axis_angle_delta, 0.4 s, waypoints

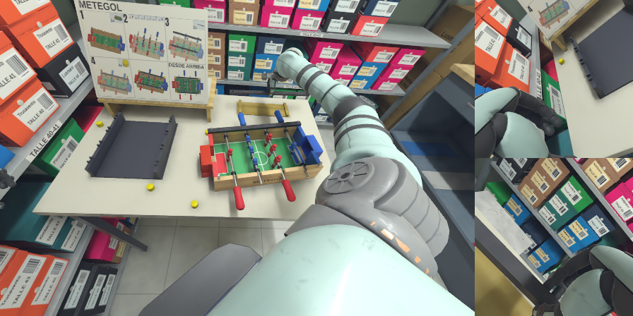R 544 -641 92, 0 -1 -100, 80 -60 1, 15, tips 13 25 105, 18 53 106, 3 53 105. L 528 201 172, 0 0 -100, -94 35 0, 36, tips 13 -15 104, 18 -64 106, 3 -64 106. Base. Head -40 49. Camera 112 -51 552, 42 -42 -80, -64 -77 7

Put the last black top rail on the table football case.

right position: -3.8 14.1 6.8; rotation: 0.06 0.00 1.00 8.4; gripper: 0.0; thumb: 0.0 0.4 -0.1; index: 0.0 -0.1 -0.1; middle: 0.0 -0.1 0.0
left position: 0.0 0.0 0.0; rotation: -0.91 -0.40 0.11 0.1; gripper: 3.6; thumb: 0.0 0.0 0.0; index: 0.0 0.0 0.0; middle: 0.0 0.0 0.0
base: 0.0 0.0 0.0
